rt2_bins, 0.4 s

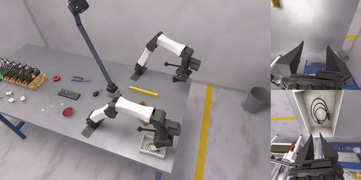R 521 -244 98, 25 -5 -97, -31 94 -13, 24. L 398 294 111, 0 -1 -100, 2 100 -1, 75. Camera 672 -640 1056, -38 54 -75, 84 53 -5

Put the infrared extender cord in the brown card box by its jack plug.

0 129 127 118 127 128 130 174 128 128 128 128 128 128 0
